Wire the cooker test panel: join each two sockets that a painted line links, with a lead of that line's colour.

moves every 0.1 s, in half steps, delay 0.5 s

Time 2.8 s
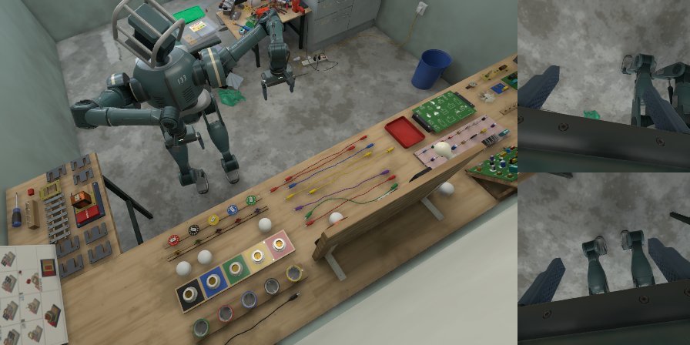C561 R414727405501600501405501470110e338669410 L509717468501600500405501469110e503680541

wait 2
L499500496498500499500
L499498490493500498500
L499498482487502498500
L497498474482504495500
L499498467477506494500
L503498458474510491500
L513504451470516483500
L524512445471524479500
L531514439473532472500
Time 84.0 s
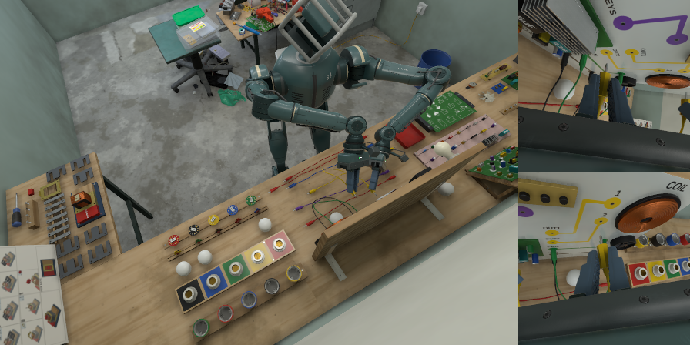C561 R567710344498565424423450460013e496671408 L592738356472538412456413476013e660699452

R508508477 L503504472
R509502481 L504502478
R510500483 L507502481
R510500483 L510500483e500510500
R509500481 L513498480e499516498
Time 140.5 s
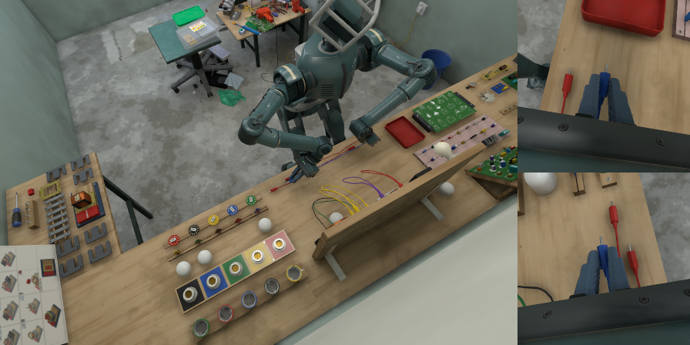C561 R522766387444577470454501589013e482696405 L622766439557577530546500411013e647688457

B500534499
B500534499
B500533500
B500530500
B500526500
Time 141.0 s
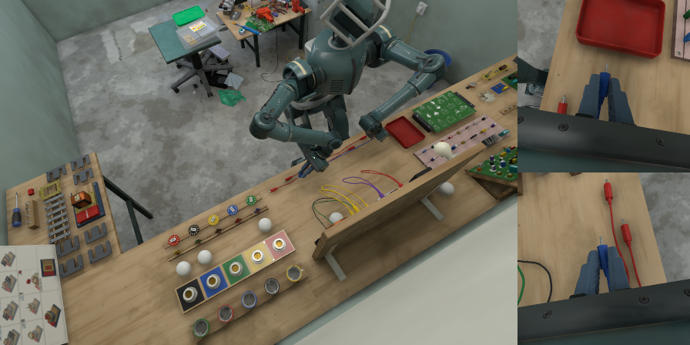C561 R535766394443577470454501589013e495696412 L636766446557577529546500411013e660688464

B500521499
B500516499
B500509500
hold
hold
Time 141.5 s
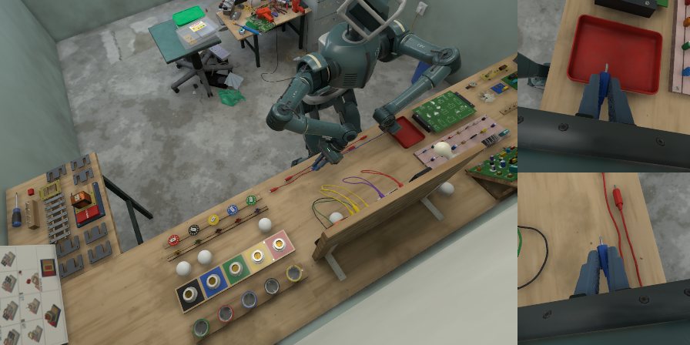C561 R548766401443577470454501589013e508696419 L649766453557577529546500411013e673688471

hold
hold
hold
R510502506503488503500 L507496479501512502500
R520504511506474507500 L513490459501524504500
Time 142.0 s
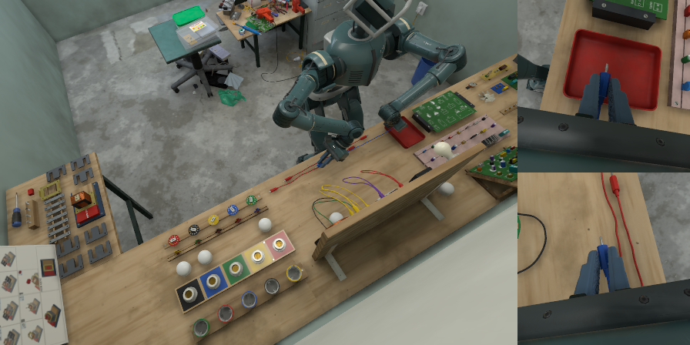C561 R553766404443577471454501589013e514696422 L654766456557577529545500411013e679688474

R527506513507468510500 L515488450502530506500
R529506513507468510500 L512490447502530506500
R528506511507468510500 L509492445502532506500
R530506510507466510500 L507492444501532504500
R532506510506468513500 L503490445501532504500
R532504510504468513500 L499492444501534504500
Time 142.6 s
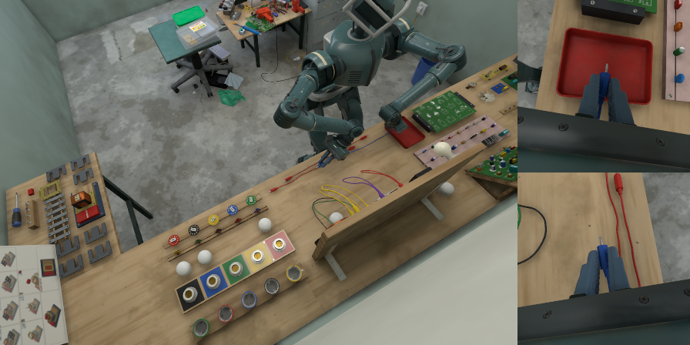C561 R555766405444576467446498584013e516696421 L656765452558577525538501407013e679687474

R534504509504468513500 L496492443499534502500
R536502509504468513500 L494492443499534502500
R538502508504468513500 L491492440499534502500
R538502508504468513500 L489492439498532501500
R540502507502466514500 L485492440498532501500
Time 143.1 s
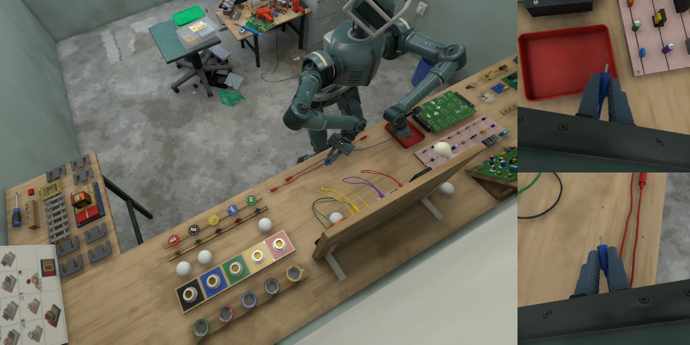C561 R563768408448573455424486564012e526695417 L658762437560580509509504401013e678687474

R542500509502466514500e560490498 L483490440496534501500
R544498508502468514500 L483490438496534501500
R546498508502468514500 L480490437496534499500
R546498508502468514500 L479492440496534499500
R546498508502468514500 L477490442494534500500
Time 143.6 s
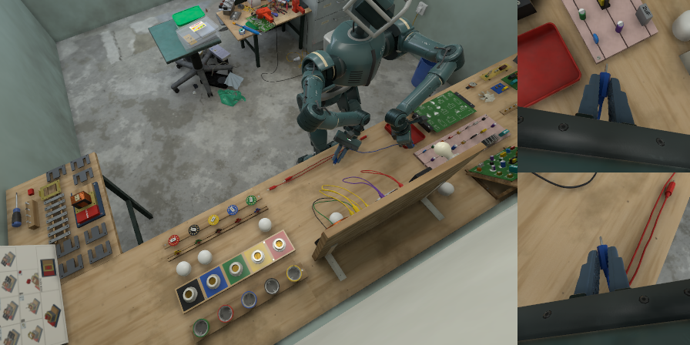C561 R573769411454568442412473538012e539694415 L657760421558581490478504403013e676687473

R546496508501468512500 L478490444494532502500
R546496508502468514500 L476492446496532499500
R543496506502468514500 L476494453496532499500
R543494506502468514500 L477494457496532499500
R541494505502468516500 L478494460495532497500
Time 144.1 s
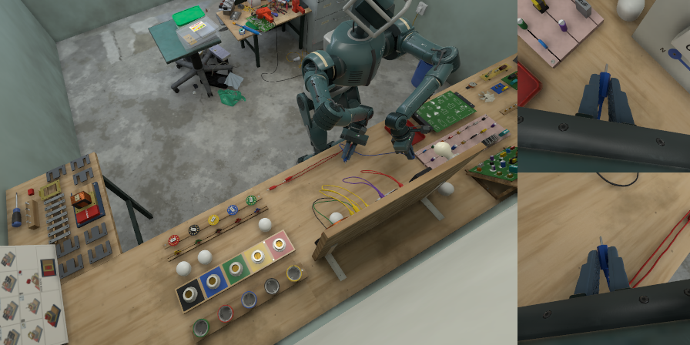C561 R586768413466563430409459507012e556691414 L651757403551580468446501416013e671688471

R538494504502470516500 L480496466497530497500
R534496503502472514500 L484498471497528497500
R530496502502476514500 L485500477497526497500
R517498501500484508500 L490500488499516498500
L497500497
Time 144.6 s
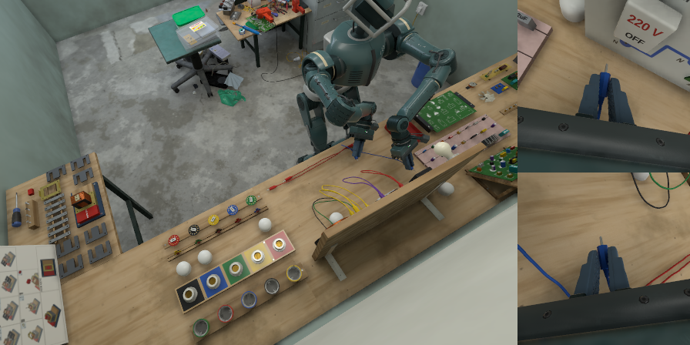C561 R597767415479561423416448482012e564689416 L646755391541578453425499433013e670690470

R498500501500500500500
hold
hold
L513522494
L526544489
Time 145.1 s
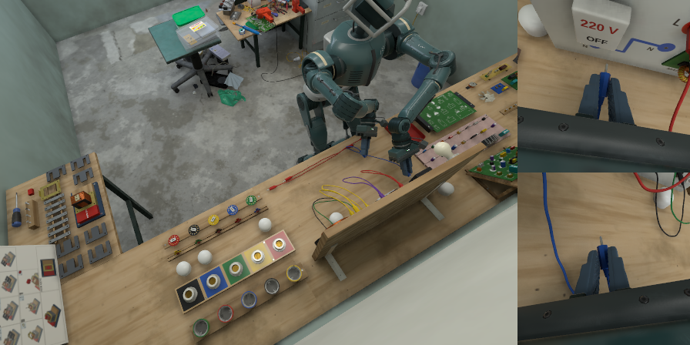C561 R606766416490560421430439463012e569686418 L641755384531576443412500453013e670691470

L533556484498500499500
L533552484
L528538482
L523522477
L515512479
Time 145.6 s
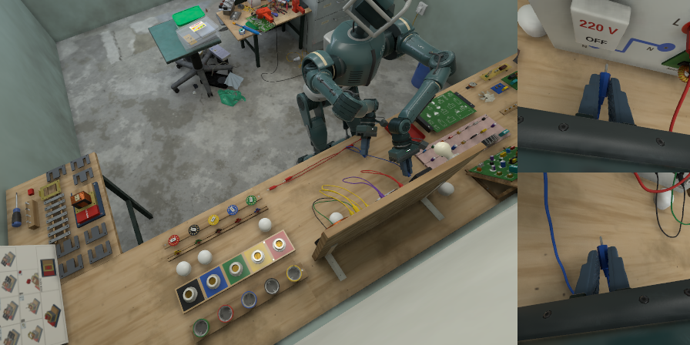C561 R605766416490560421430439463012e569686418 L642756383531576443412500453013e671692470

L512506482
L510502483
L510498483
L507498481
L510498478
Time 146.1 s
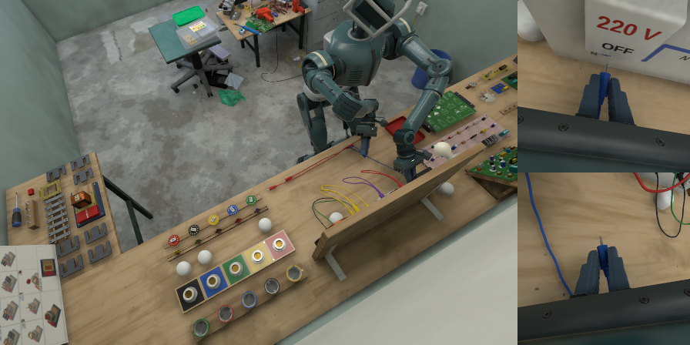C561 R605766416490560421430439463012e569686418 L651768378531575442412500453013e671701468

L512498476
L513498473
L512498476496500499500
hold
R501502496
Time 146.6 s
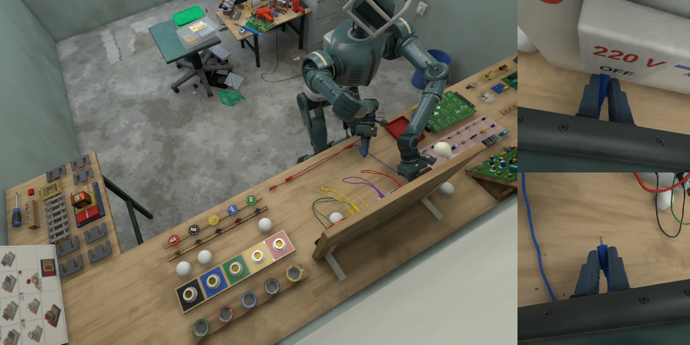C561 R605766416490560421430439463012e569686418 L653769374531576443412500452013e670703468

hold
hold
L506498490
L501498498496500499512
hold
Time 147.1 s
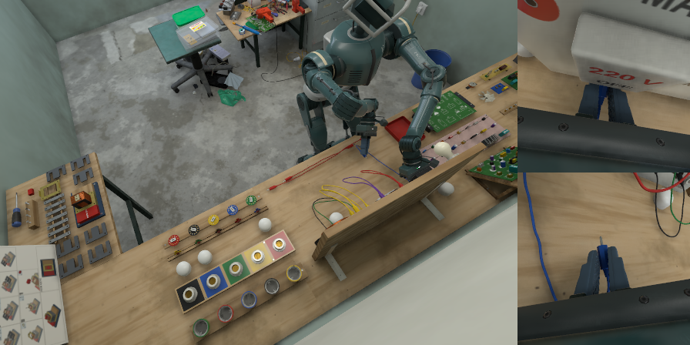C561 R605766416490560421430439463012e569686418 L654769372531577444412501452013e668705467

hold
hold
L497498505
L492480517
R502500499 L488462530
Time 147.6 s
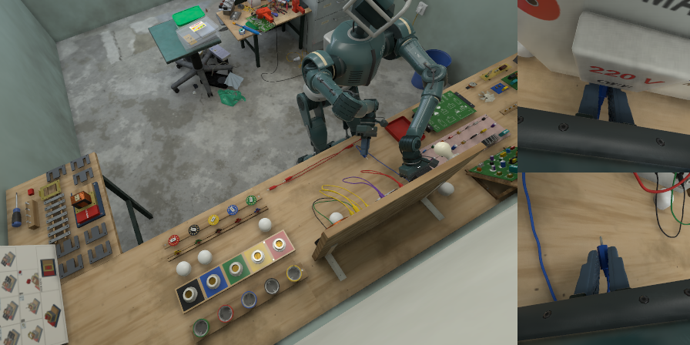C561 R605766416490560421430439463012e569686418 L654769372531576443412501452016e669705467

R504496491497500505500 L496454538498502501500
R510494476493500512500 L513454544497506503500
R521488457487502520500 L537452543495508505500
R534484443483502528500 L556450542495508505500e576446549
R545482433482500530500 L567446537498508507500
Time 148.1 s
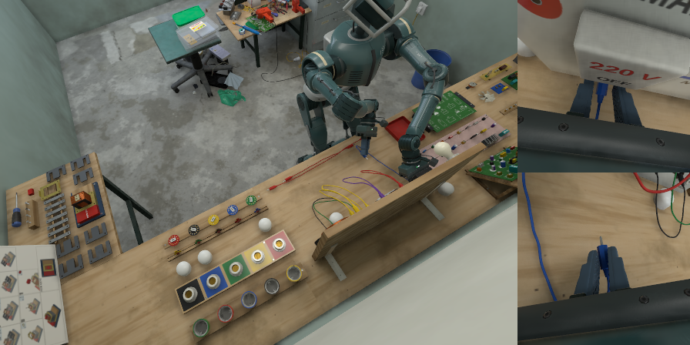C561 R605766416490560421430439463012e569686418 L654767373532576443412500452025e670703468

R555482428483498530500 L567442531
R563478428483498530500 L565436523503500503500
R568478431483500530500 L561434518504498501500
R569476437483500530500 L554432514503494497500
R567474442486500531500 L546430510504492493500
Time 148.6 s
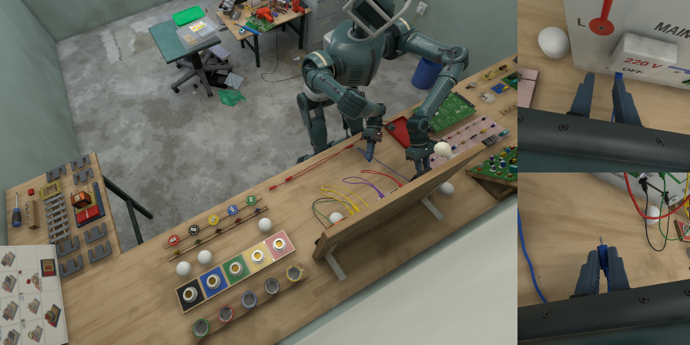C561 R610764407481551416439427470012e575685420 L660754384526574438410496457025e685689476

R559476450489498526500e543532519 L535436505504492493500
R547480462491498521500e523538506 L523448502502492493500
R527490478e508526500 L511470501
hold
hold
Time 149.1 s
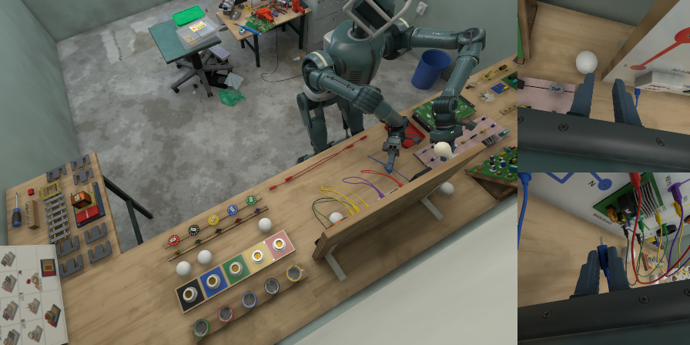C561 R629757387468528410465408484012e594690429 L677735391526575440410496456025e698678490

hold
R500500500
hold
hold
L499502498
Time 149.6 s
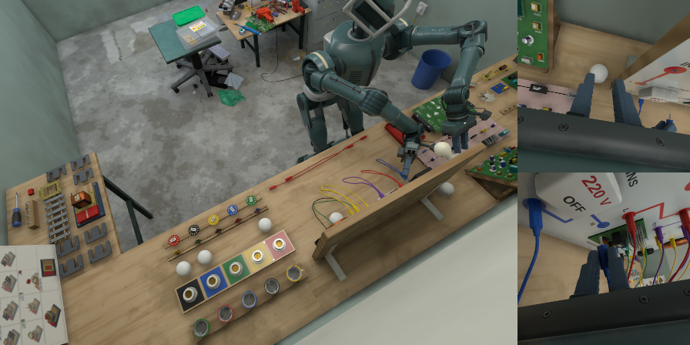C561 R637754381466520408476404488012e597695430 L682725392531575442412500452025e697675491

hold
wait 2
R482506480501500502500
R464512460501502502500
R455514452e468510474
R460514453500502500500e460518470
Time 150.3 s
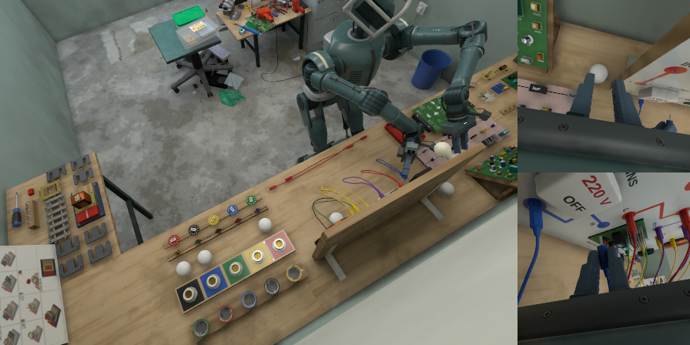C561 R637754381466520408476404488012e597695430 L681726392531575442412500452025e697675490

R471510456e470522475
R487506462
R500502471
R506500476499500502500e495516495
R509500481e496522495
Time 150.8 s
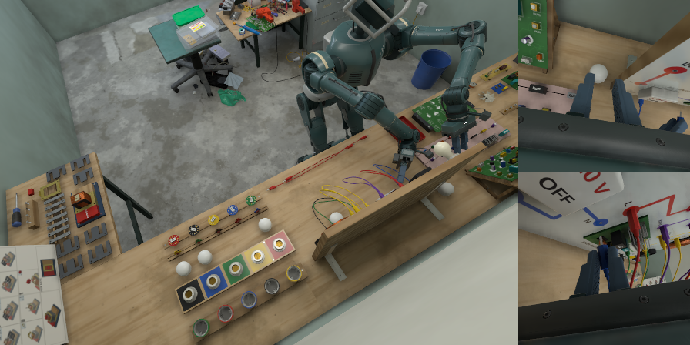C561 R629756371464520409477403488012e591697425 L681726392531575442412500452025e697675490

R508502483500500500500e497516497 L500500500
R509500481e502512499
R511500480
R512500478
R512500476
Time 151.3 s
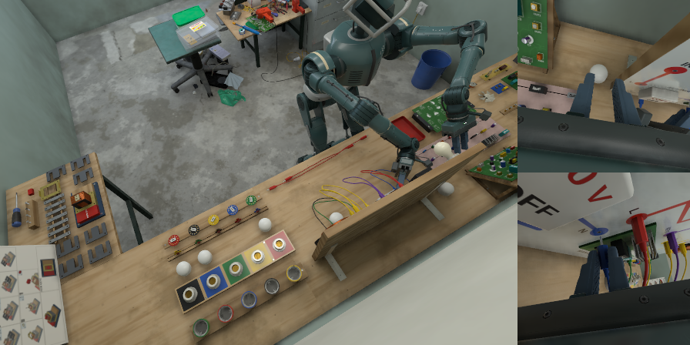C561 R628757363463519409478403489012e588701422 L681726392531575442412500452025e697675490

R509500479
R508500483
hold
hold
R504500493
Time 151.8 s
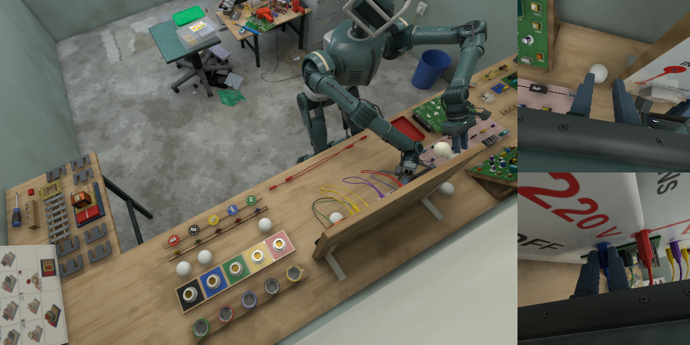C561 R630757360462519410478403489013e590705423 L681725392531575442412500452025e697675490

R500500500498494499512
R499500502
R499500502500498500500
hold
R501500502
hold
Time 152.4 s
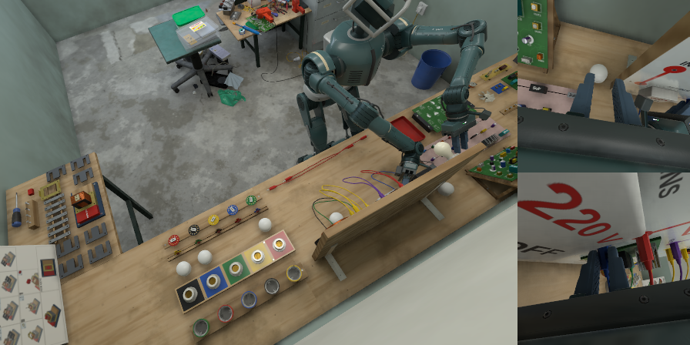C561 R630757359463519409478403489013e589704423 L682726392531575442412500452025e697675490

R503500503
R509496524
R516490548499500498500 L501500504
R513488559500506494500 L506500515499496498500
R504490559501512489503 L515498531499494498540
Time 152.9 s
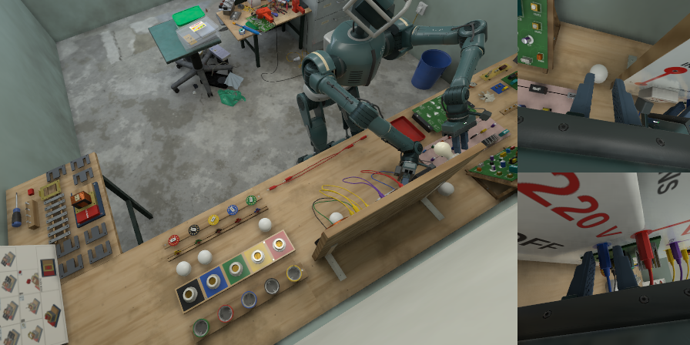C561 R630757360463519409478403489024e589704423 L682726392531575442412500452025e697675490

R492496558500518485500 L522498550502490499540
R479498558500524479500 L529498565502488499537
R468502555500526477500 L531500572500486500500
R460502551500528477500 L534500578500484500500e530480554
R455504548502528477500e481488491 L534500578501482502500
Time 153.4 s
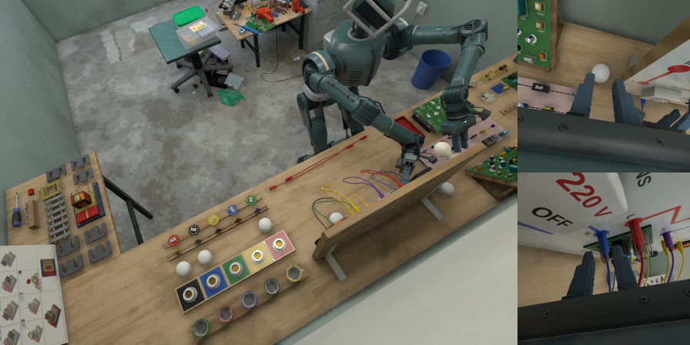C561 R632755370462520410474404489025e591701424 L682726394533575442413500451026e697675491

R451504547502526477500e479474493 L535500579501482502500
R445506547500526477500e481464497 L536500581501482502500
R440508546500528477500e481460499 L537500581502482501500
R438508545500528477500e477460498 L537500581502480499500
R437508543500528477500e475456501 L536498581500480500500
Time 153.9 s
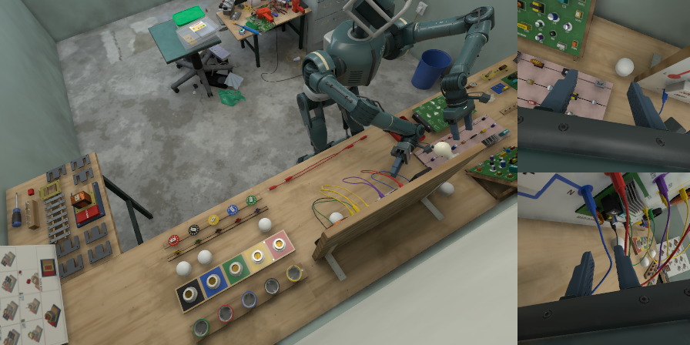C561 R624756385447530420455411497027e589700423 L690725412540575447420500440067e705670503

R437510541499528475500e468460499 L536498581500480500500
R438510538499528475500e458474491 L536498581501480502500
R439512534500528477500 L536500581502480501500
R440510531500528477500 L535500579502482499500
R444510528500528477500 L534500578502484499500
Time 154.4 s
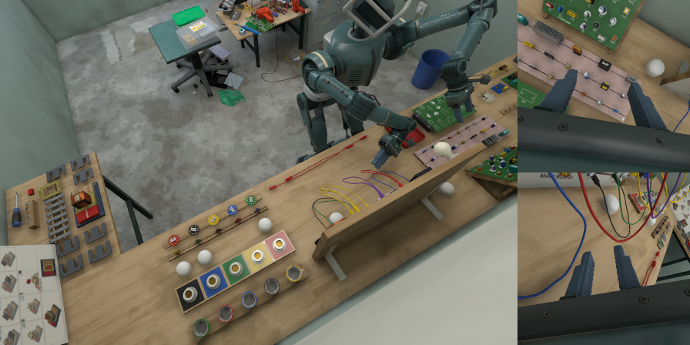C561 R609758397438543434437423510027e584691422 L700725435547575455431500428067e712669520

R447508525500526477500 L531502574502484499500e523540558
R454508519500524479500 L527502567502486499500e518542549
R463506515499520484500 L524502554504488501500
R477504508500512492500 L513500532502492499500
L505502511
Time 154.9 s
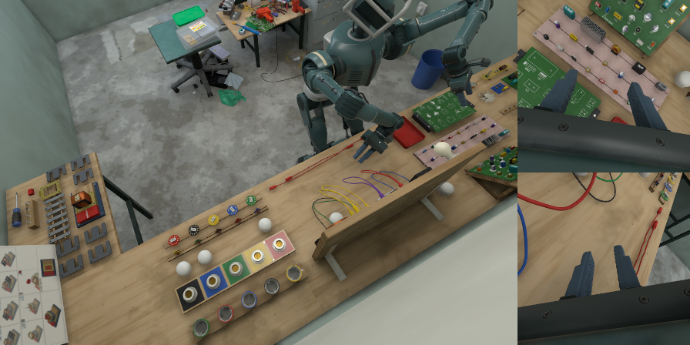C561 R591761407434558452426440530027e568685418 L710725459554576464446499416067e720673541

hold
R500500500500500500500
hold
hold
hold
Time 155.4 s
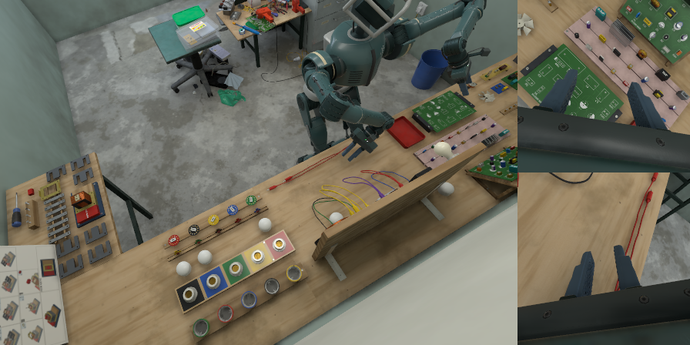C561 R583762411435566462424449541027e557684417 L715726471557576470453500412067e723680551

R499498498 L500498500
hold
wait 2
B500499500
B500495500
B500491500
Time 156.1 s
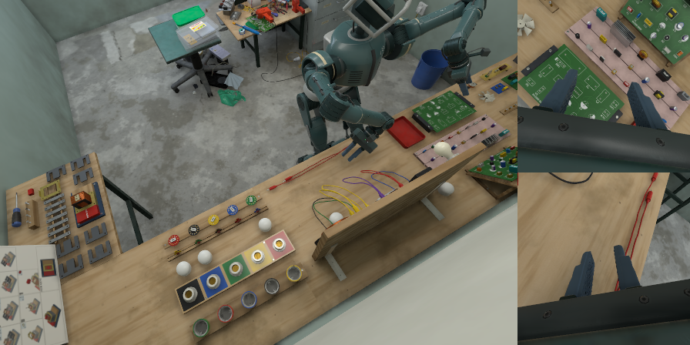C561 R583762410435566462424449541027e557684417 L715726471557576470454500411067e723680550

B500486500
R500500500 B500481500
B500477500
B500473500
B500471500
B500468500
B500466500
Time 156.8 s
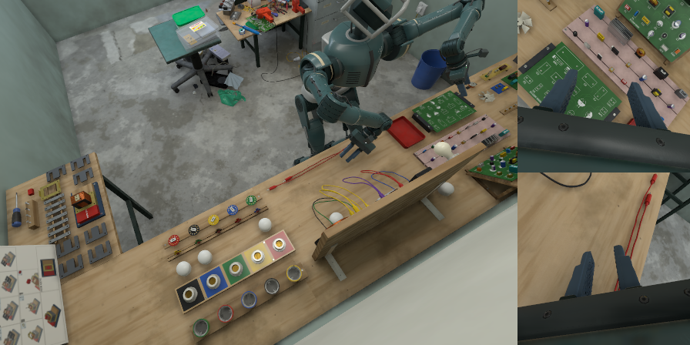C561 R579762408435566462424449541027e552684414 L711726468557576470454500411067e717680548

B500464500
B500462500
B500463500
L502500499 B500463501
B500464501
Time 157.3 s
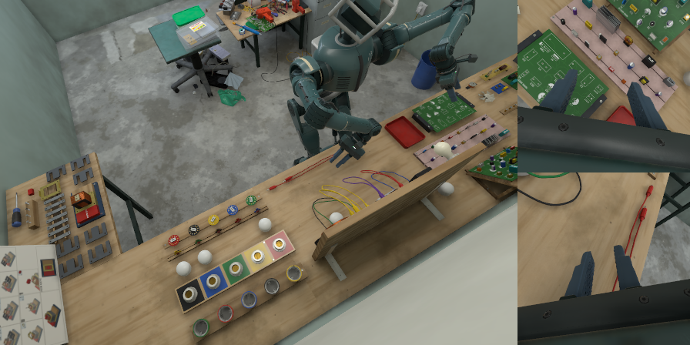C561 R567762402435566462424449541027e541684408 L699726462557576470454500411067e706680542

B500465500
B500468500
B500471500
B500474500
B500477500
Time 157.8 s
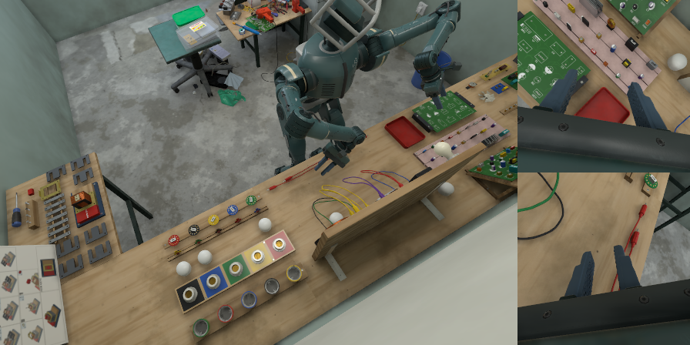C561 R549762392435566462424449541027e523684399 L681725453557576470454500411067e689680533

B500481500
B500486500
B500491500
hold
hold
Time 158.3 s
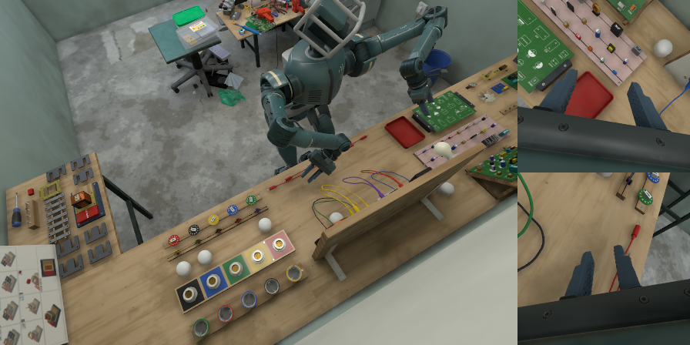C561 R534762385435566462424449541027e508684391 L666725445557576470454500411067e674680525

hold
hold
hold
R492502502496508495500 L473516499500490500500
R483504507495514489500 L445532497500478500500
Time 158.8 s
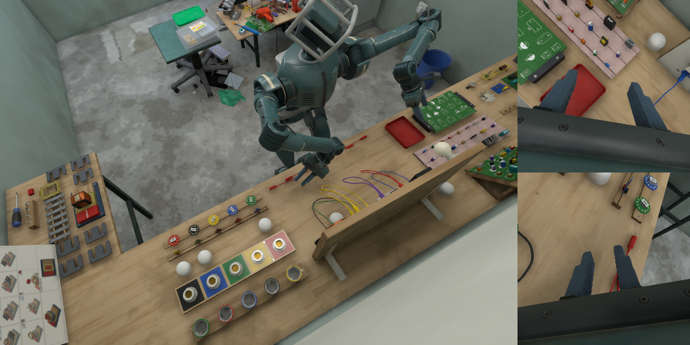C561 R528762381435566462424450541027e502684388 L660725442557576470454501411067e668680522

R475506507492518486500 L423540493500470500500
R474504510490522486500 L415546493500466500500
R474504510489524484500 L411550494500464500500e448462367
R474506510489524484500 L411550494500464500500e436474369
R474506510487524485500 L409550495500464500500
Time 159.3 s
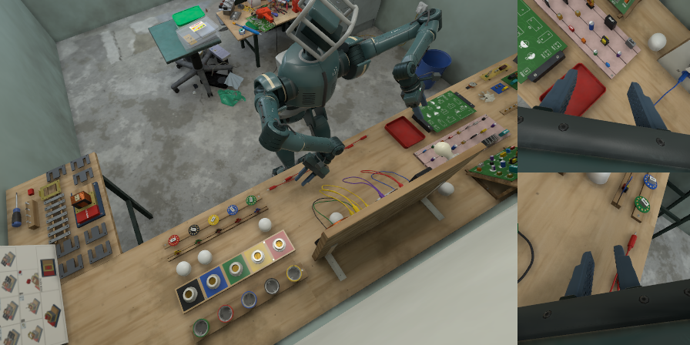C561 R527762382435567463425452545027e500684388 L657728442559576473458500409067e666676514

R474504510486524487500 L407550493498464501500
R473504508486524487500 L407550493499464502500
R473504508486522487500 L409550495499466502500
R474504510486524487500 L407550495500464500500
R474504510484524488500 L407550493500464500500e420536423
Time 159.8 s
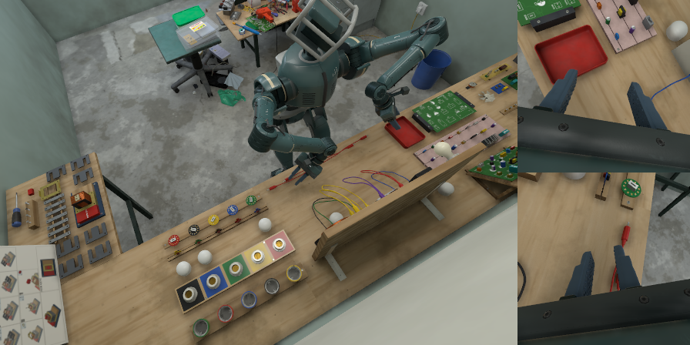C561 R520763384438572469430468564027e490684388 L633740440565576494489501401067e652668479

R471504508485522490500 L407550493498464501500
R473502508485522492500 L411548494498466501500
R479502506485520492500 L424540495501472502500
R483502505488516493500 L439532497501478502500
L466518497498488501500
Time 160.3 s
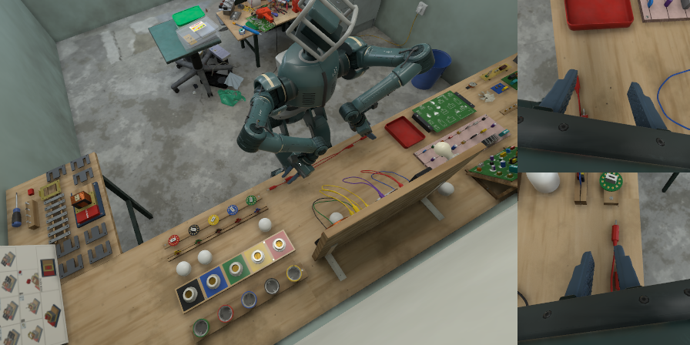C561 R514764386441576472442484580027e482685389 L611753438564576513519500402067e636674457

hold
hold
R500500500
L500500500
hold
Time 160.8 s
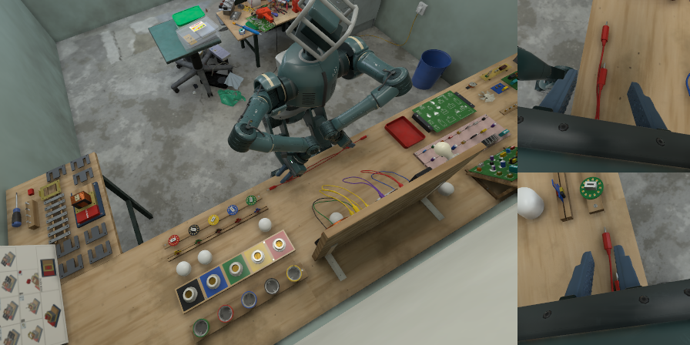C561 R507765388442577473458500591027e474685390 L589764436557576530546501411067e618685444

R489508497 L513504494500500500508
R468524490e473512506 L537514483501502502500
R459538487e464522506 L548526480501504502500
R465544487e465538502 L541538484
R477546492e474548497 L529542492500502500500
R486544494e480548495 L518542497
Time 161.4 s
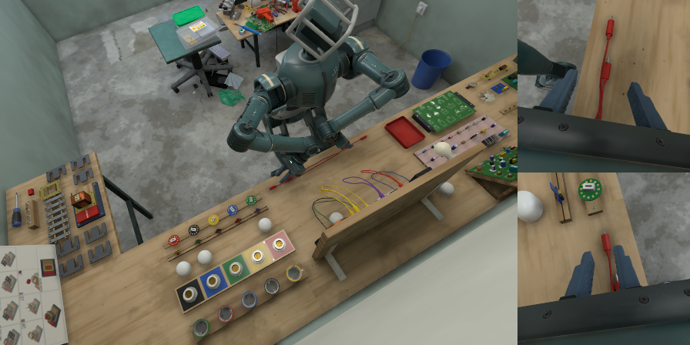C561 R506765388442577473458500591027e473686390 L588765436557577530548500412069e617686443

R491538496e493538496 L510538499
R495530497e499524496 L504532501
R498520499e503512497 L502522501
hold
hold
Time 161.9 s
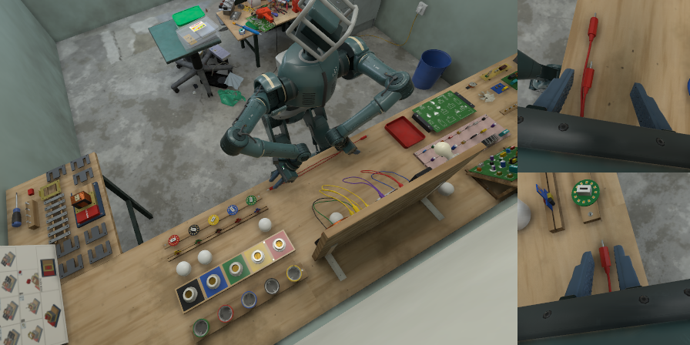C561 R498776385442577473458500591027e466696390 L598774432557577530546501411075e623691443

hold
R500504500500500500473 L500500500500500500460
L500500500500500500460
L500500500500500500460
L499500498500500500461
